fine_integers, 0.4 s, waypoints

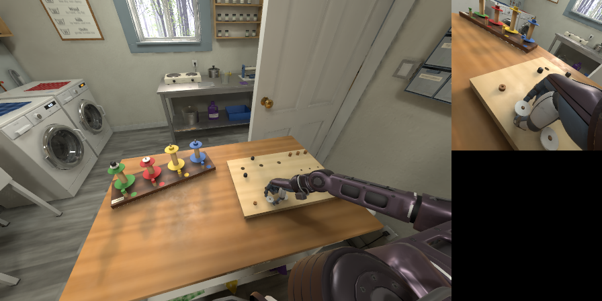R 312 -372 35, 1 34 -94, 100 5 2, 17, tips 13 18 104, 12 59 106, 5 37 62, -8 34 55, -18 33 50. Base. Head -32 39. Camera 122 -49 550, 65 -41 -63, -53 -85 0
31233,-37247,3549,-19799,-20922,-3775,1738,1252,1784,10441,1232,5908,10579,503,3655,6240,-821,3405,5547,-1806,3309,4966,0,0,0,-5619,6866

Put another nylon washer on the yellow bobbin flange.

31279,-37243,3588,-19801,-20926,-3777,17,1302,2429,10310,1379,4960,10363,501,3659,6149,-823,3402,5474,-1743,3311,4862,13,13,2,-5605,6866
